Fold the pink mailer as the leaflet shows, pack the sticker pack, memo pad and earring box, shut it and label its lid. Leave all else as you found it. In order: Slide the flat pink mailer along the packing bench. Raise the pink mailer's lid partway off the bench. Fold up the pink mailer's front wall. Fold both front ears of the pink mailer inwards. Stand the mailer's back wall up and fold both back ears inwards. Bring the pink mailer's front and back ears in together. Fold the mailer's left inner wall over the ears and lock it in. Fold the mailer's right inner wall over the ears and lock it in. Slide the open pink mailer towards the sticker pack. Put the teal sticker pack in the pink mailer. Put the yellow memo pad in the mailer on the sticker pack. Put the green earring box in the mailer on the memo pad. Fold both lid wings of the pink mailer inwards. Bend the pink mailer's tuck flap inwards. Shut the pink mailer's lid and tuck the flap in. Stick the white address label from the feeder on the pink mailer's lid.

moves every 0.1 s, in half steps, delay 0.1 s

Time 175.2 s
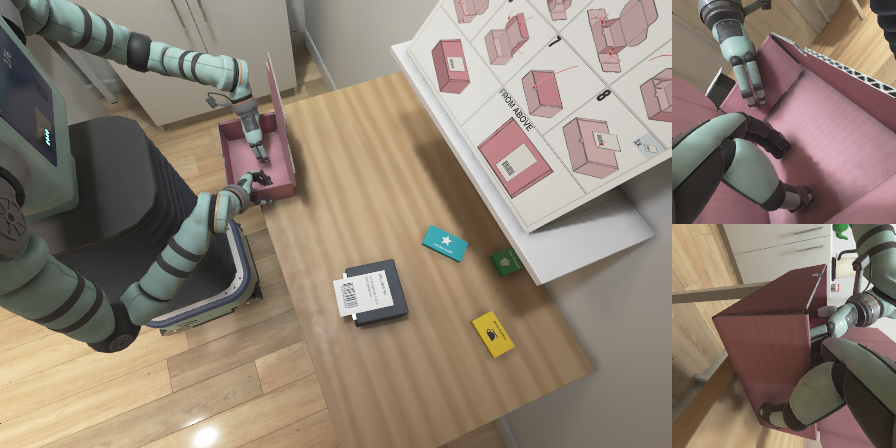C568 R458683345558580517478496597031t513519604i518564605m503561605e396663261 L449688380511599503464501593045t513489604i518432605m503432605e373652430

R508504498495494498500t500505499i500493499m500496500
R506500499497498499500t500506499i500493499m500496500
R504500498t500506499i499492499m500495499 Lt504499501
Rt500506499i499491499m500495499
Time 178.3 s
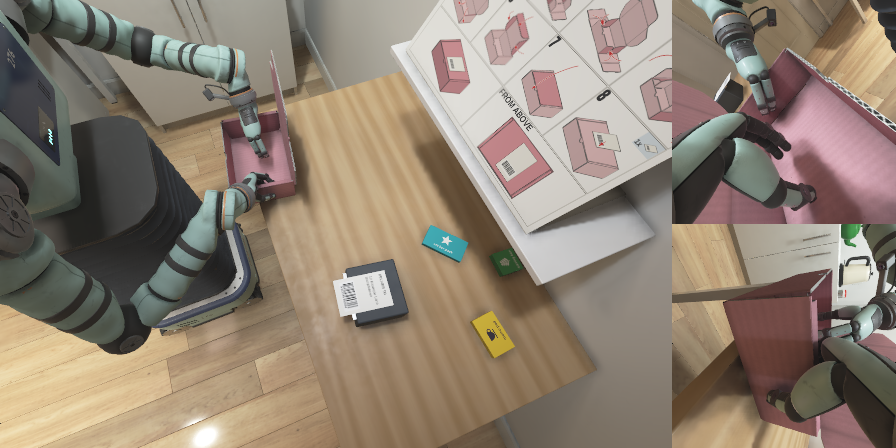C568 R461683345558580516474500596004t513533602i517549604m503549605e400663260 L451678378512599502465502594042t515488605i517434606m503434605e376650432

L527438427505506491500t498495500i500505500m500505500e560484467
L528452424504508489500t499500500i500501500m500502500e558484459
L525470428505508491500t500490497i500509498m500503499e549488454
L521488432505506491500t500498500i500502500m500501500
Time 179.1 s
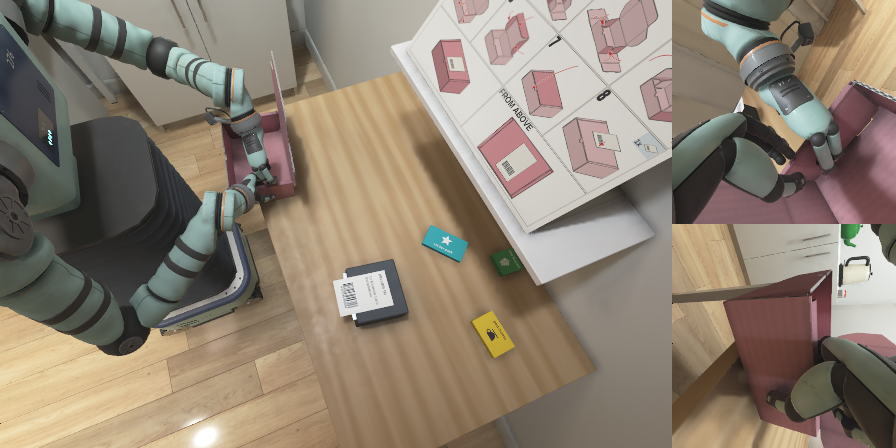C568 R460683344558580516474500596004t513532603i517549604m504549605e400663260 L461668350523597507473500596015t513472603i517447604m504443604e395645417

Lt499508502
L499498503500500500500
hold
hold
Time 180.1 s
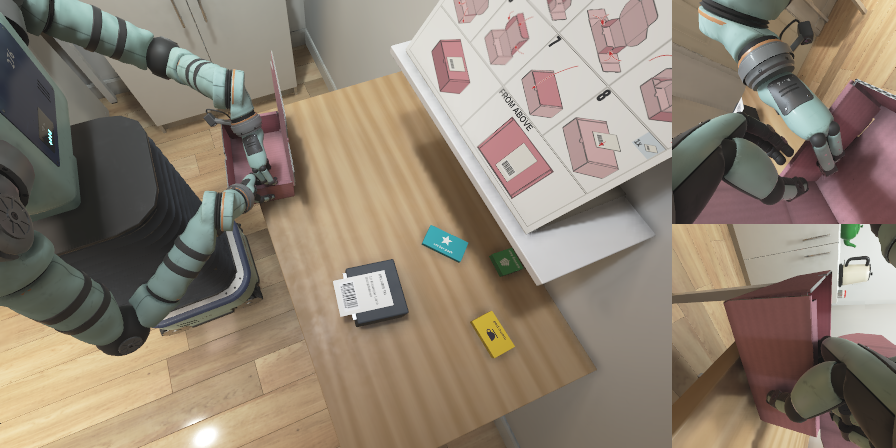C568 R460683344558580516474500596004t513532603i517549604m504549605e399663260 L461668350523597506473500596026t513480605i517441605m504441605e395645417

R498500501t499513495i500493498m500494498 L496506502
R498502501t498509497i500496499m500495498 L495518503
R497502499t498506498i500498499m500496498 L495520503
R497502499t498504499i500499500m500498499 L495516504
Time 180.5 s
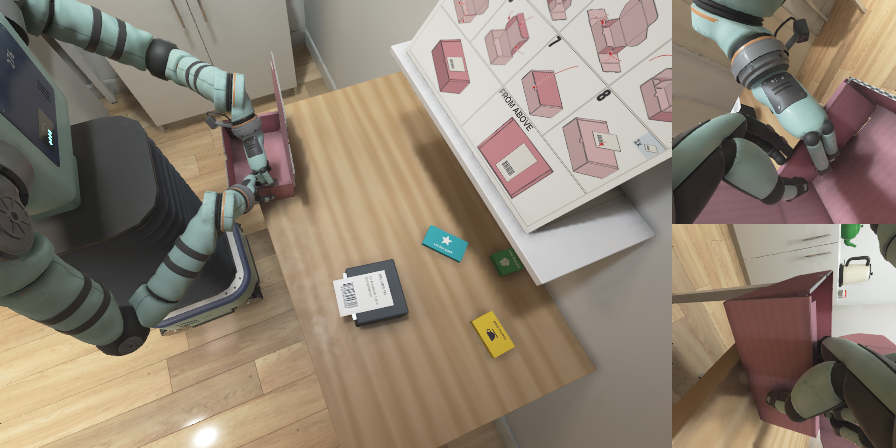C568 R460683344558580516474500596005t513532603i518549605m503549605e399663260 L461670350524597506473500596026t513480605i517442605m504441605e394646417

Rt500502500i500499500m500499500 L496524506
Rt501500500i500499500m500499500 L497530508
Rt501499500i500500499m500501500 Li501499502
R501498502t501498499i500501499m500502499 Li502497502
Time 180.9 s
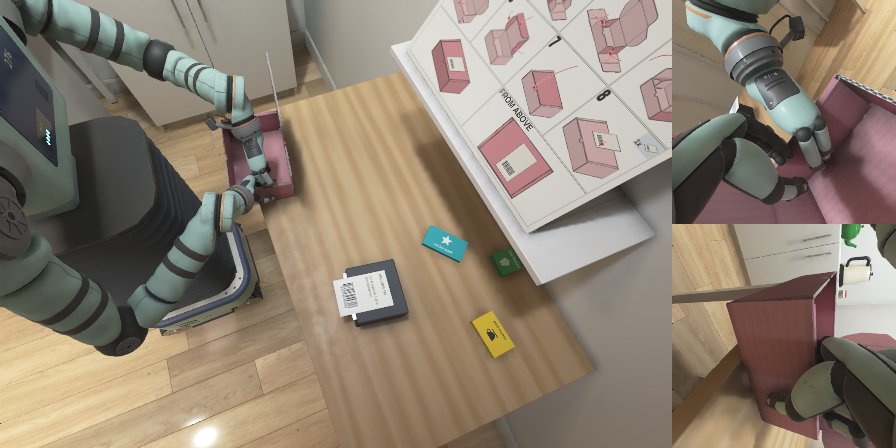C568 R460684344558580516474500596008t512530604i518550605m503550606e399662260 L460673351524597505473501596024t513480605i517443604m503443604e393647417

Rt501499499i500503500m500503500 L500506500
Rt501495500i500507501m500507500 Lm500498502
Rt500493501m500507500 Li501498500m500498502
Rt500492501i500505501 Lm500498502
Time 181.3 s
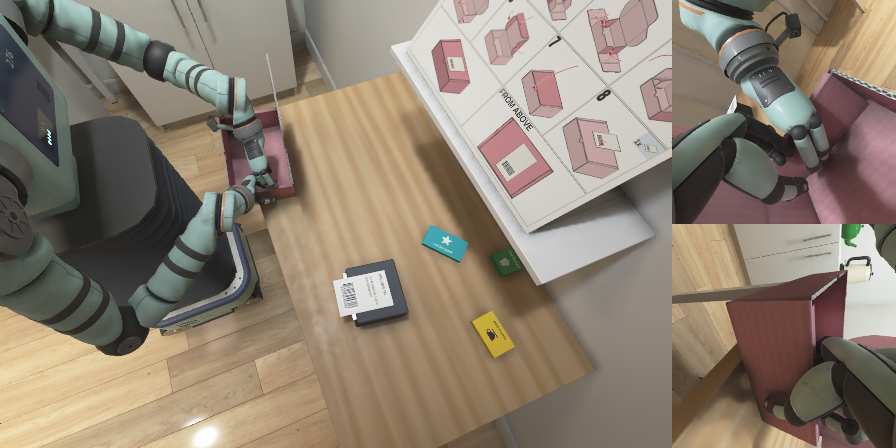C568 R460684344558580516474500596016t513526603i518554605m503555605e399663260 L460674351524597505474501596025t513480605i518442606m503442605e392647417

Rt500495501 Lm500498501
hold
Rt500504500i500497500m500497500
Rt500506500i500494500m500495500
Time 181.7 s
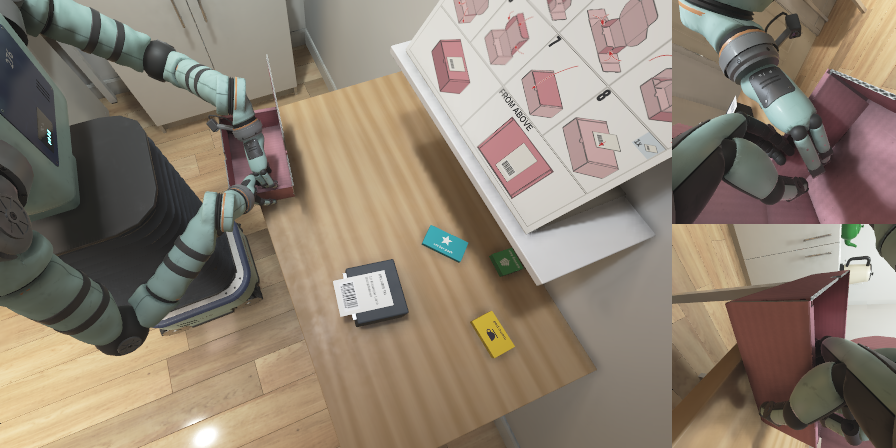C568 R460684344558580516474500596026t513520604i518558606m503558605e399663260 L460674351524597505474501596027t513480605i519441606m503441605e392647417

Li499500500
Rt500504500i500494500m500495500
Rt500504500i500494500m500495500 Li499501500
Rt500504500i500494500m500495500
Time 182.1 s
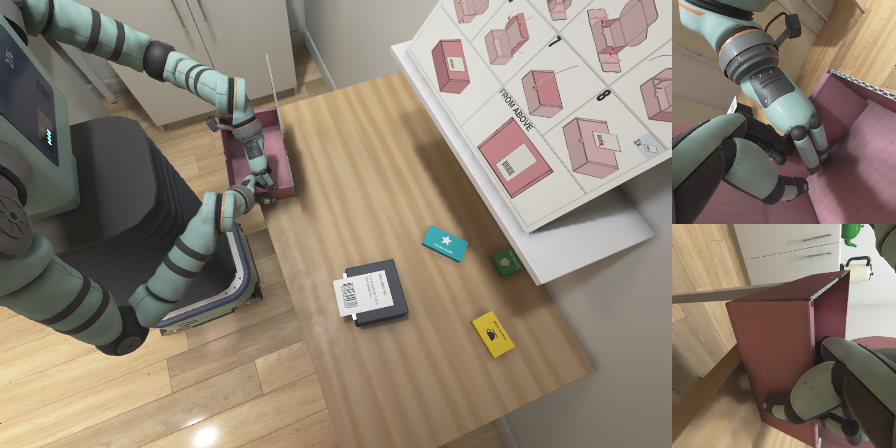C568 R460684344558580516474500596014t513526604i518551606m503553605e399663260 L460674351524597505474501596027t513480605i518440606m503441605e392647417

Rt500502500i500494499m500495500
Rt500499500i500495500m500495500
Ri500499499m500495500
Rm500495500
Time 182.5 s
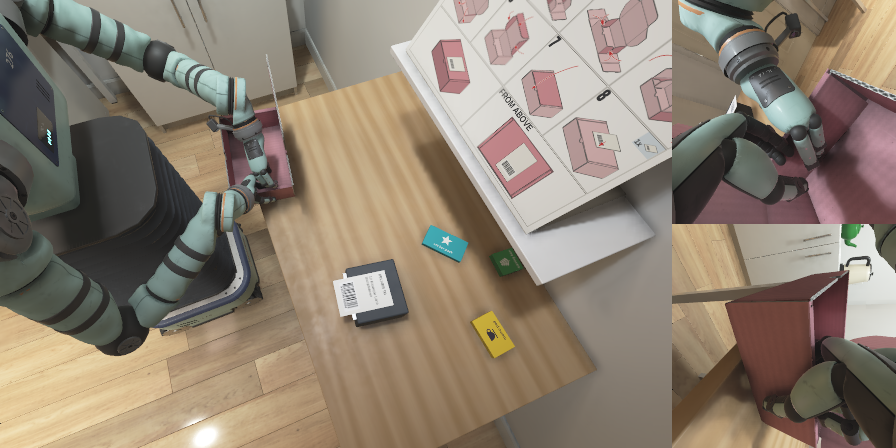C568 R460684344558580516474500596009t513526605i518547607m503547605e399663260 L460674351524597505474501596026t513480605i518441606m503441605e392647417

Rt500508498i500493498m500499499
Rt501520494i499485495m501496497
Rt503530487i498478490m501492495
Rt504531485i497477488m501490495 Lm501500501
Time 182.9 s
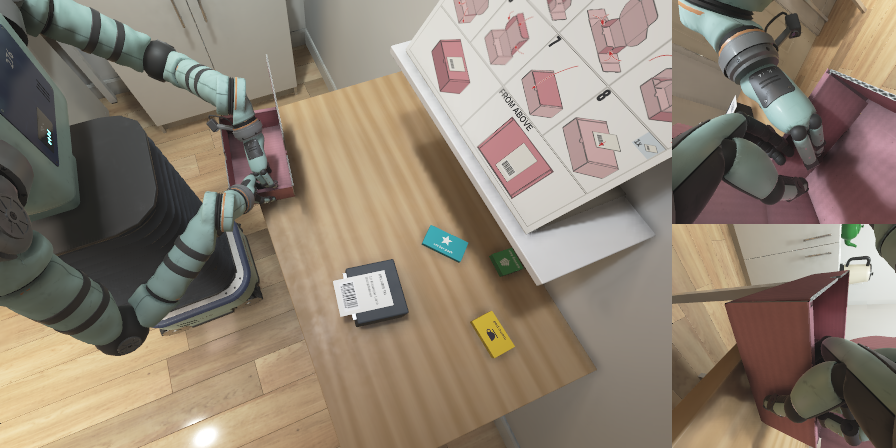C568 R460684344558580516474500596005t513528605i519545606m504545605e399663260 L460674351524597505474501596026t513480605i518441606m503441605e392647417

Rt503531485i497476488m500490495
hold
Lm501498500
Ri497476487
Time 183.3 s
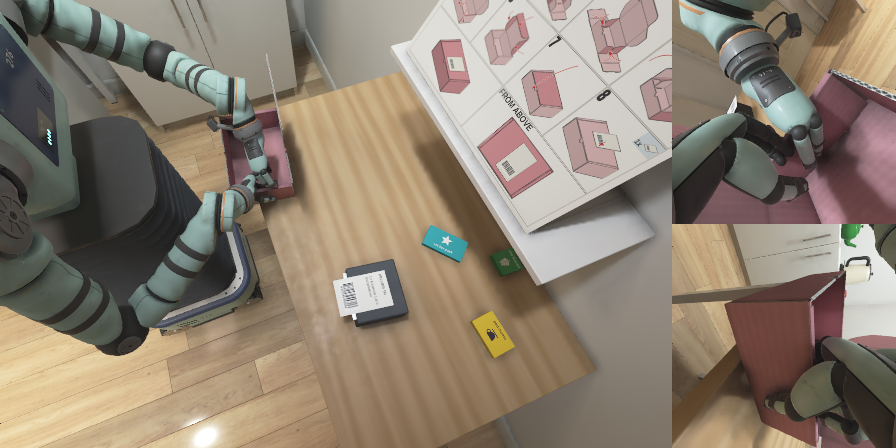C568 R460684344558580516474500596004t513529604i518545606m502544605e399663260 L460674351524597505473501596025t513480605i518441606m504442606e392647417

hold
hold
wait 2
L497490499
L497476499m500498501
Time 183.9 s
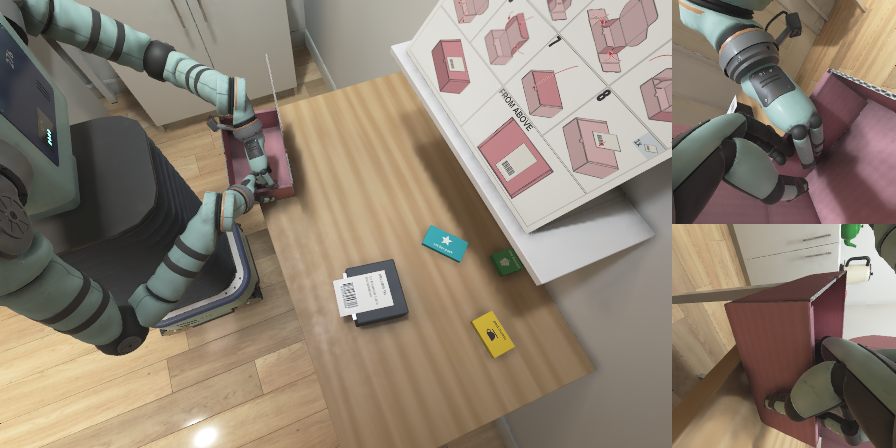C568 R460684344558580516474500596004t513528605i518544606m502544604e399663260 L460674351524597506473501596026t513480605i518441606m504442605e392647417

L500466500
L498466501m499500500
L497478499
L498490501m500501500
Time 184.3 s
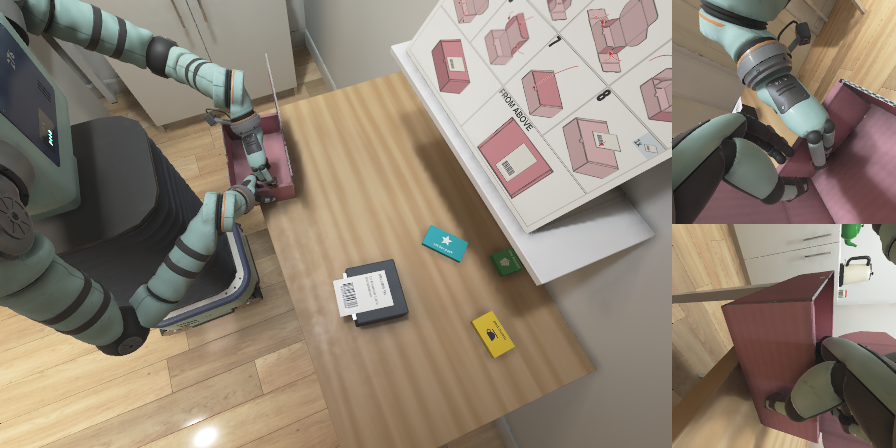C568 R460684344558580516474500596004t512528605i518544606m502544605e399663260 L460668351523597506473500596026t513480605i518442606m504440606e395645418

Rt505532484
Lm500501500
Rt505529486i497479489m502493496 L497500499
R498498501t504523490i498482491m502495497 L500506491
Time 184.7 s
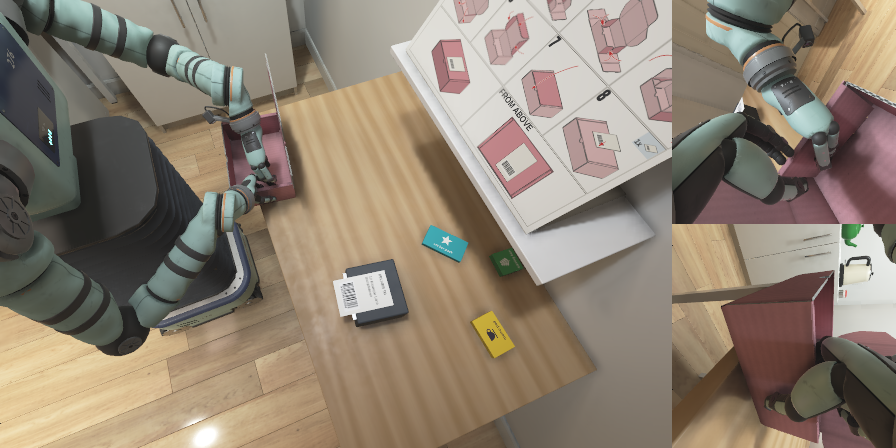C568 R460684344558580516474500596004t512528605i518544606m502544605e399663260 L461667351523597507473500596026t513480605i518442606m504441606e395644418

R497500499t503519493i498485493m502496498 L501510484
R497502499t503516495i498487495m502497499 L500514487
R498504501t503513496i499488496 L499514494e500500500
Rt503512497i500489496 L498514501e503494510
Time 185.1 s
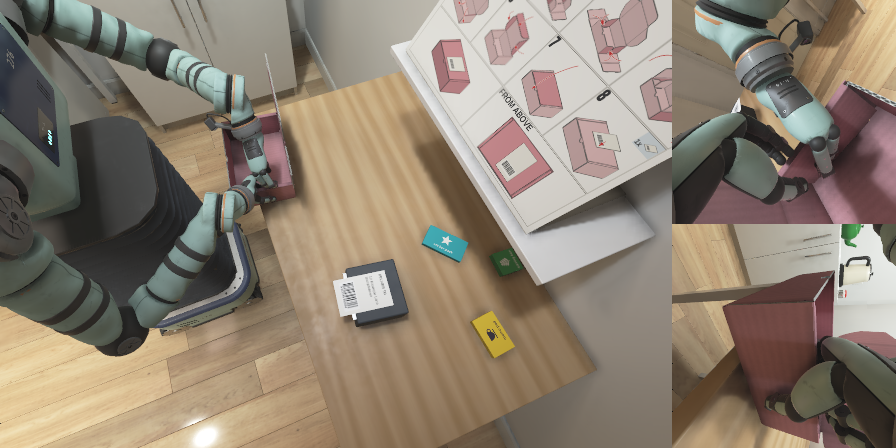C568 R460684344558580516474500596005t511528605i515545606m504545605e399663259 L461670348523597506474500596026t513480605i517442606m503441606e395645416

Rt503509498i502492497m500498499 L498516505e499496512
Rt501504499i500498499m500500499 L499524507e495502507
Rt500501499i499502500m500501500 L500528509i501499500
Rt501500499i499503500m500502500 L500528509
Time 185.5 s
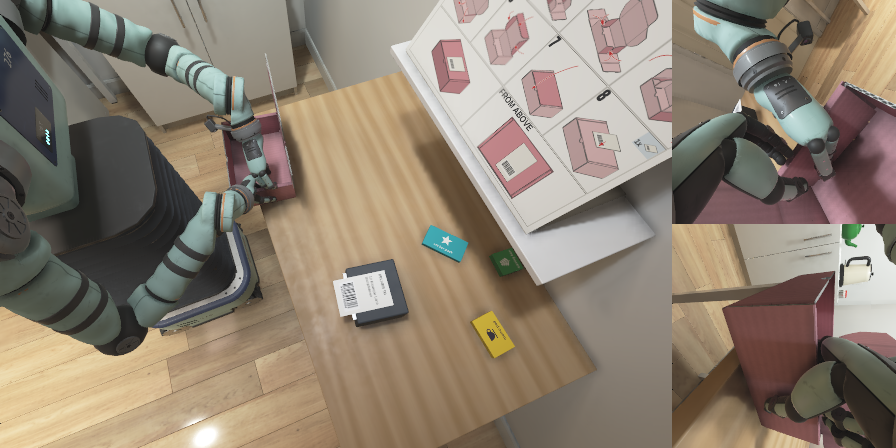C568 R460684344558580516474500596006t511526605i516544606m504545605e399662260 L461671348524597504474502596025t513480605i516442605m503441606e395644418

Rt501499499i499503500m500503500
Rt501499500i499506501m500503500 Li502499502
Rt501496500i499509500m500507500
Rt501491500i500513498m500511500 Li502498503
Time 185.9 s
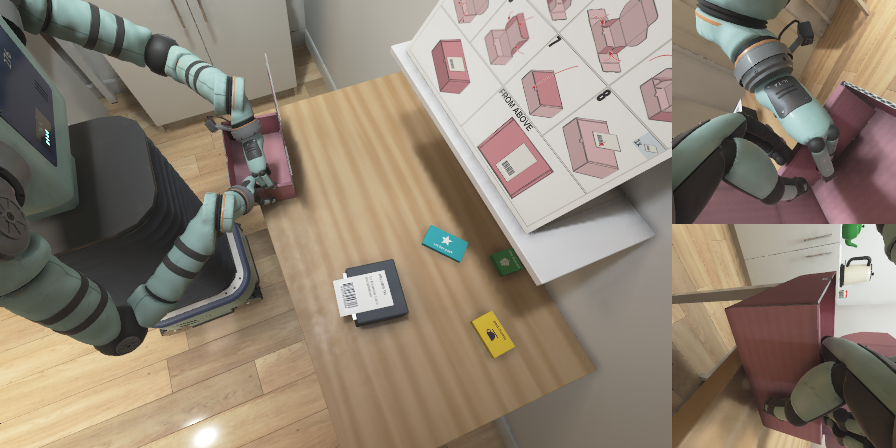C568 R460685344558580516474500596010t511525604i515546606m504548605e399663260 L461671348524597504474503596026t513480605i516442604m503441606e395644418

Rt501494500i501514499
Rt501498500i502509499 Li503497503
Ri501503500
Ri502499500
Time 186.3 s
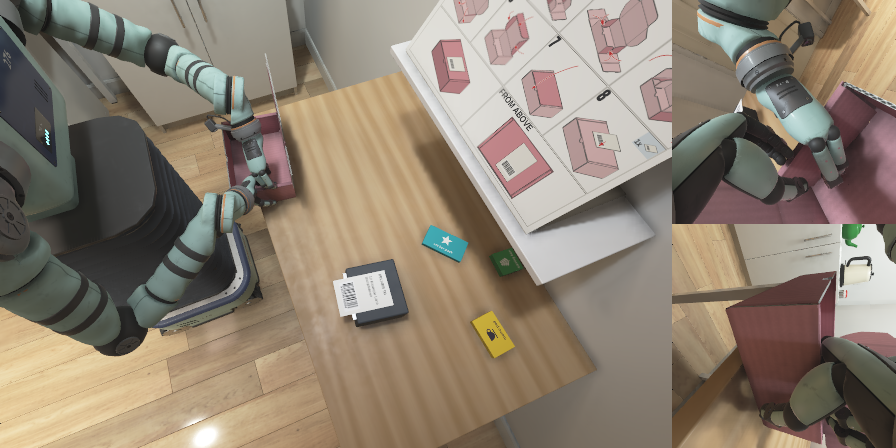C568 R460685344558580516474500596028t512519604i516560605m504559605e399663260 L461671348524597503474503596025t513480605i516443605m503441606e395644418

Li504496502
R503498501
R504498500
L499530507
hold
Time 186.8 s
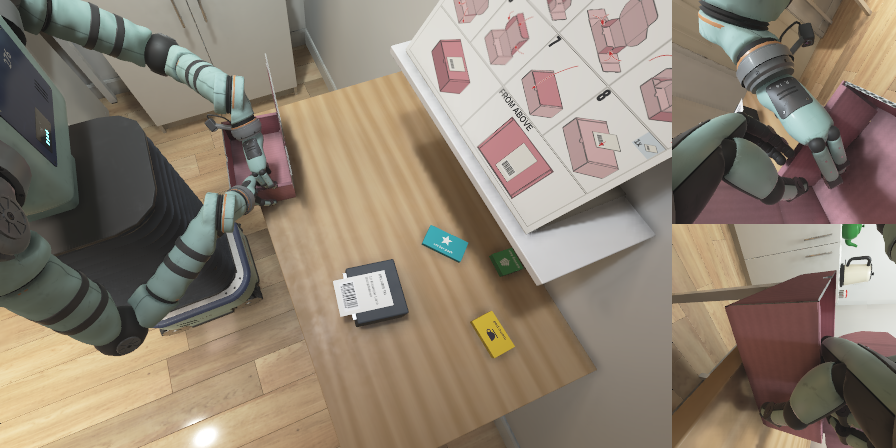C568 R460685344558580516474500596027t512520604i517559605m504559605e399663260 L461671349525597503473503596025t513480605i517442606m503441606e395644418

Li504496501
hold
Rt500498500i500502500m499502500 L497514512t500503500i505492501m500497500
L492486521507500505500i504492501
L484470541504502509500i504494501
L471470569501502511500i499500500
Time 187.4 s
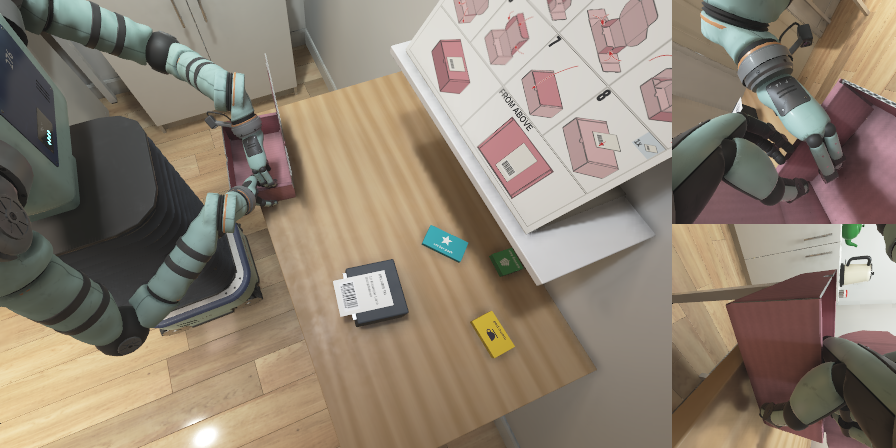C568 R461685344558580516474500596029t512519604i518560605m503560605e400663260 L460670351523597505473501596032t513482605i521436606m503439606e395643420

R494494501497500504500 L462484592499502512500i497503499
R494490501497500512500 L457492600498502514500i496504499e455488568
R496484500493500523500e532498511 L461494603496502515500i498503499
R496480497491502531500 L463496602497502517500
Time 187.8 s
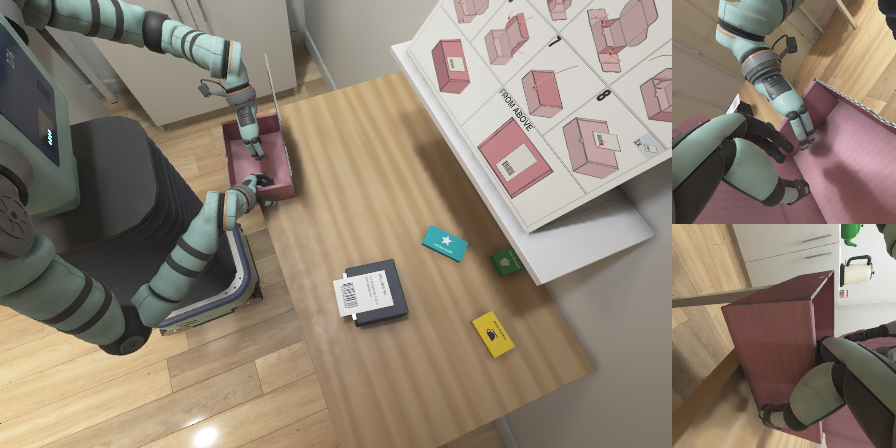C568 R460684344554583515474500596030t512518604i518560605m503561605e401662260 L453666369514599504474500597033t513483605i519437606m503438606e389640435

R496478497490502538500 L463498598497502517500
R496476497490502540500 L465496590496502515500
R495474498490502538500 L471496569498502510500
R495476498490500538500 L483496539499500507500
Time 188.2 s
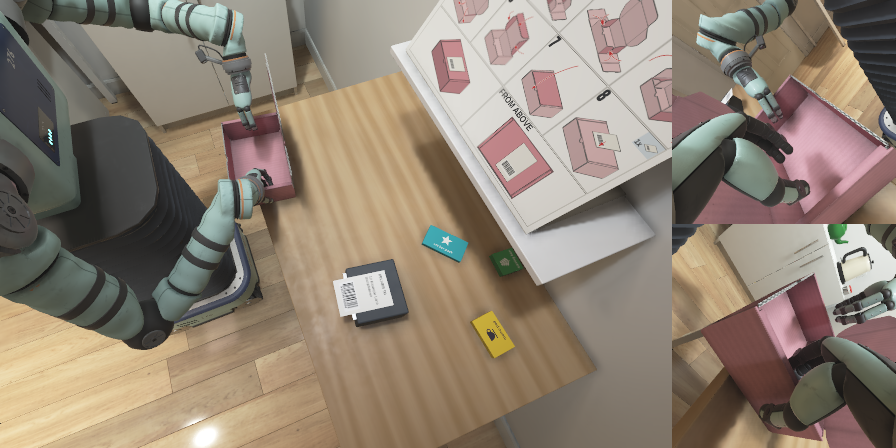C568 R459680344530595508475500597030t512518604i518560605m503561605e413660262 L445666390503600500476500597032t513483605i518438605m503438606e378635448

R496480497490500536500t501505500i500495500m500495500 L492502515
R496486497492502530500e544480508 L497510504
R496494497494500520500t500505500i500494500m500495500e524490508 L497524499
R496504497498500510500t500504500i500494500m500495500 L497538499
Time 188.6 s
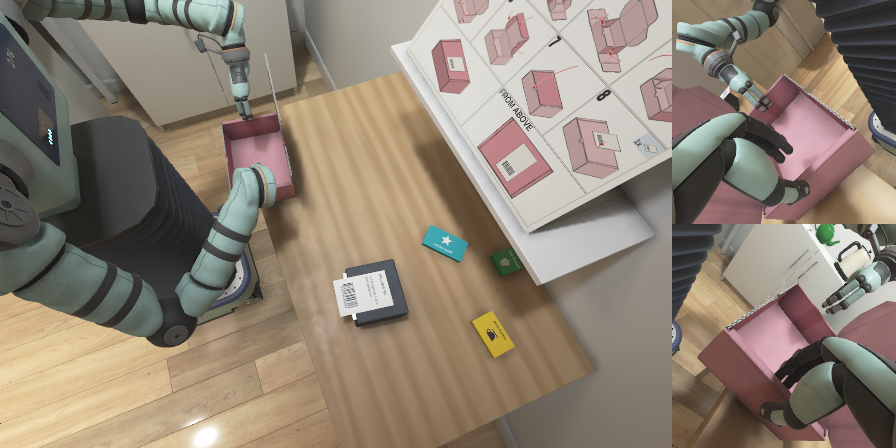C568 R457676343504600501476500597024t513521604i518557605m503557605e426655263 L443667396500600500476500597032t513483605i518438605m503438606e375634450

R497506499t500504500i500494500m500495500 L497542499t500495500i500505500m500506500
Ri500494500m500495500 L499536498
Rt500504500i500494500m500495500 L499522498t500495500i500505500m500506500e495518485
Rt500504500i500494500m500495500 L497508499t500495500i500505500m500506500
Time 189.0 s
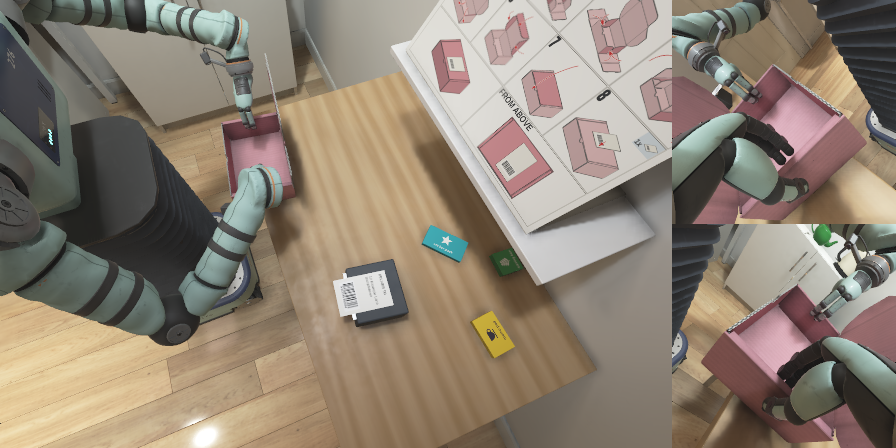C568 R457677343500600500476500597014t513525604i518550606m503552605e426655264 L443676396500600500476500597025t513480605i518441605m503442606e374638448

Rt500504500i500494500m500495500 L497500499t500496500i500505500m500506500
Rt500499500i500499499m500495500 Lt500496500i500505500m500506500
Rt500502500i500496499m500499500 Lt500495500i500505500m500506500
Rt501514496i499490496m501497498 Lt500495500i500505500m500501499
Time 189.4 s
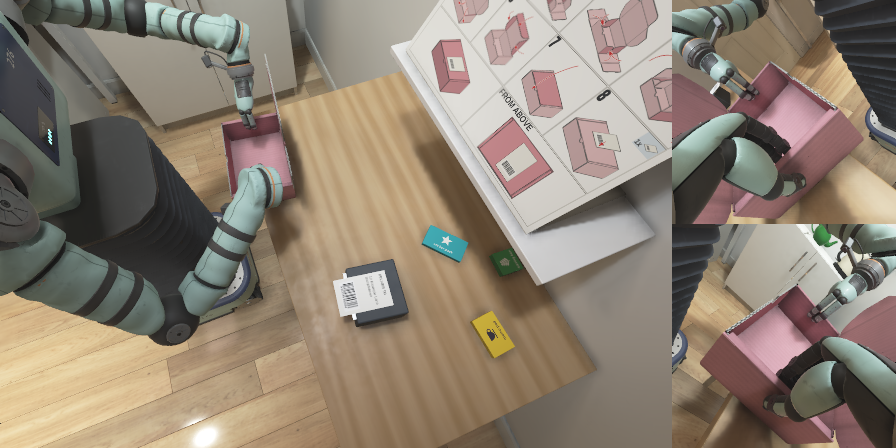C568 R457677343500600500476500597008t513527605i518546606m503547606e426654264 L443677396500600500476500597014t513475605i518447605m503449606e373639447

Rt503526489i499482492m501493495 Lt500495500i500505500
Rt504532484i498477488m501490494 Lt500495500i500501500m500500499
R506498504500496500500 L499498503500496500500t500499499i500502499m500502499
R519498513500490500500i499477488m500489495 L502498508500490500500t501488495i499509496m500505498
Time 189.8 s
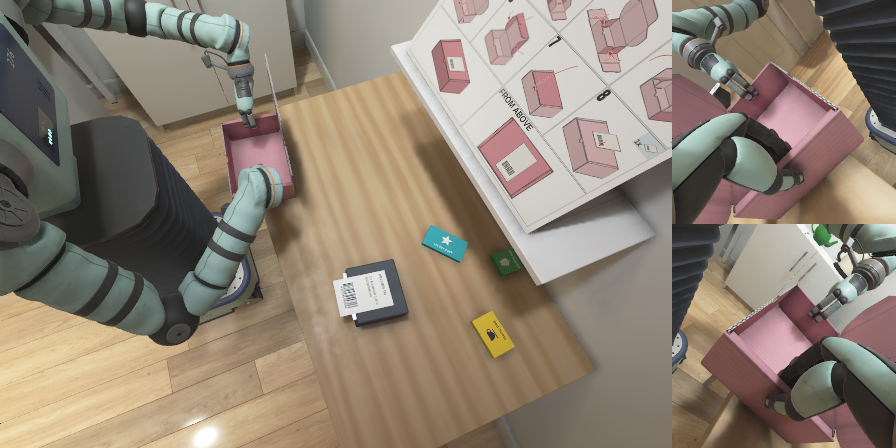C568 R457677343500600500476500597004t513530604i516546606m504546605e426655264 L443677396500600500476500597008t513470605i518450606m503450605e373639447

R529498519500484500500 L503498510500486500500t503477489i498517493m501509496
R535498521500482500500 L503498512500484500500t504470484i498521490m501511495
R527498516500488500500 L503498507499486498500t504471485
hold
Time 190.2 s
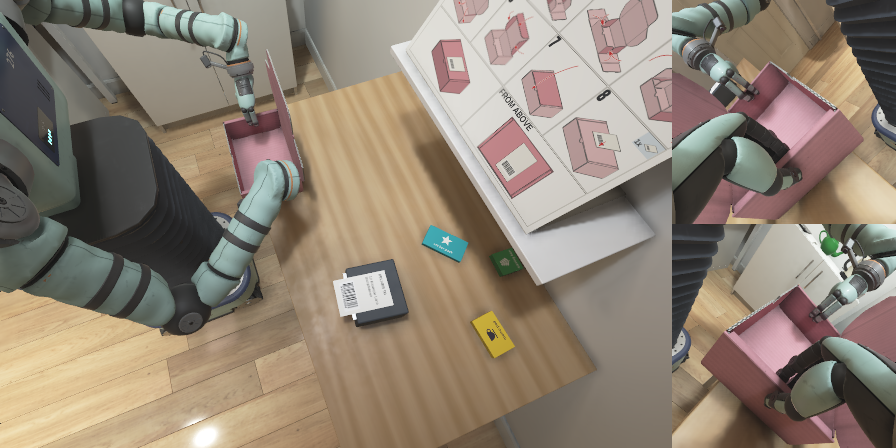C568 R463677347499600500465500594004t513529604i518545606m501546605e433652269 L443677398499600500467500594004t513468604i516452605m504451605e371640447

L497496499
hold
hold
B501497503
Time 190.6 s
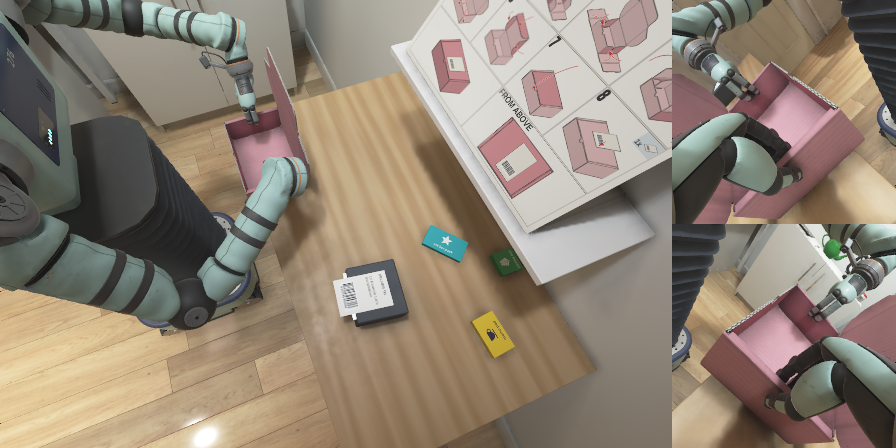C568 R464677347499600500464500593004t513529604i518545606m501546605e434651270 L444677398500600499464501593004t513468604i519452605m504452605e370640447

B504488512
B508476524
L504498494503500501500 B513465536
B517455545
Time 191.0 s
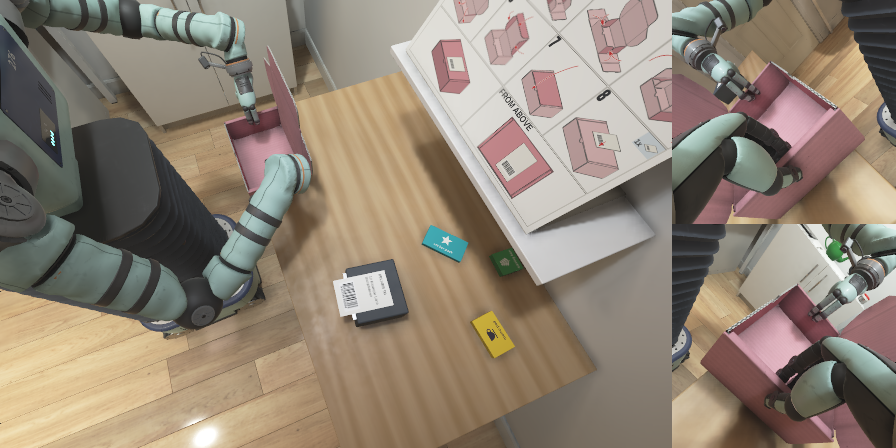C568 R466677348500600499460501592004t513529604i518545606m501546605e440651269 L444677398501600499460501592004t513468604i519452605m504451605e370640443

B520448552
B522445557
B522444559
B521445557
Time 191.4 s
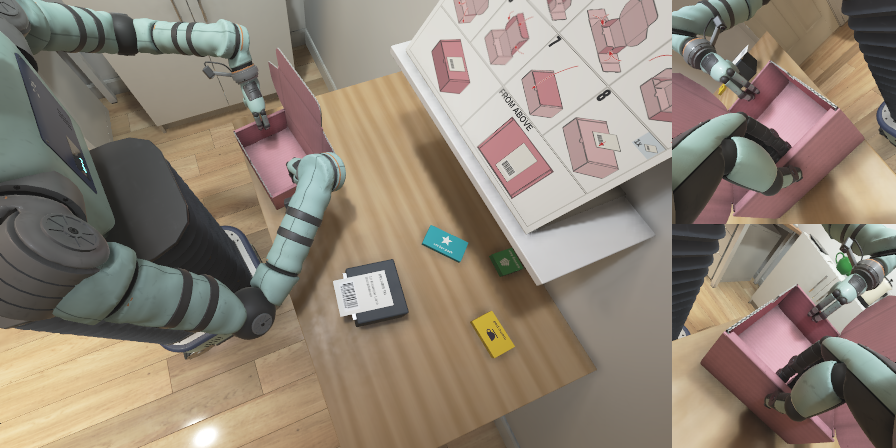C568 R480677348499600500446500584004t513529604i518545606m501546605e466651266 L451677394500600500446500584004t513468604i519452605m504451605e369640428

B520449551
B517457544
B513466535
B508477523
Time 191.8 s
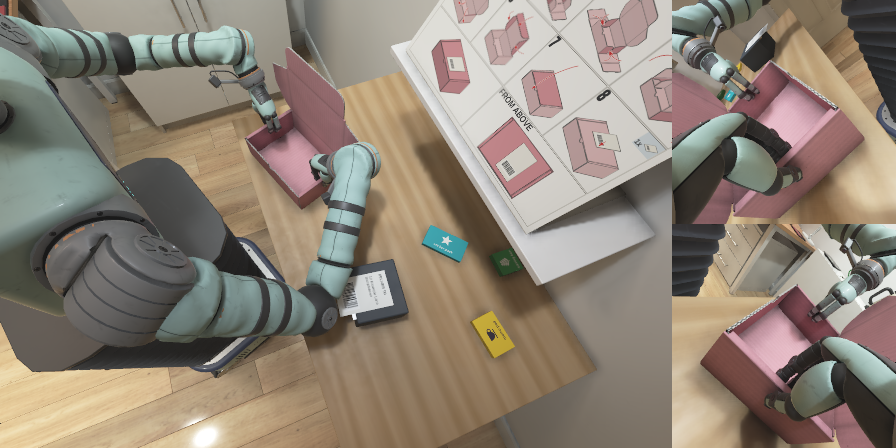C568 R494677351499600500433499575004t513529604i518545606m501546605e492651268 L457677391500600500433500575004t513468604i519452605m504451605e371640412

Rt503530484i497477488m503489494 B504490510
hold
hold
hold
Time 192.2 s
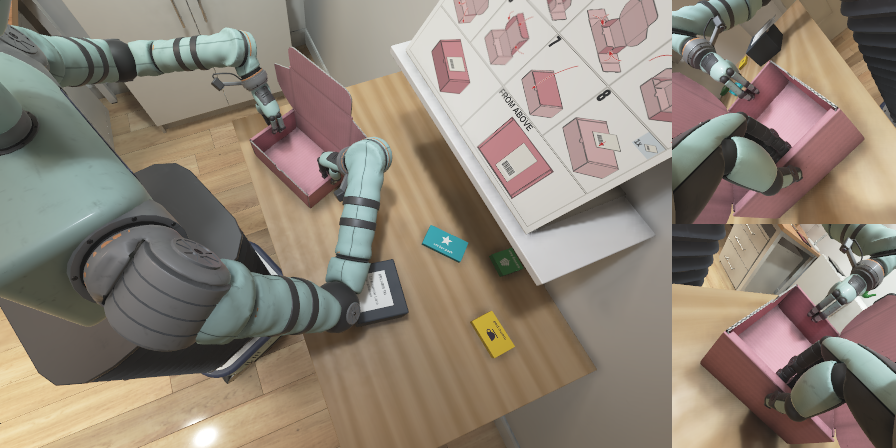C568 R497677352499600500430500572004t513529604i518545606m502546605e499651269 L458677391500600500430500572004t513468604i519452605m504451605e371640408

L501496497
hold
hold
hold
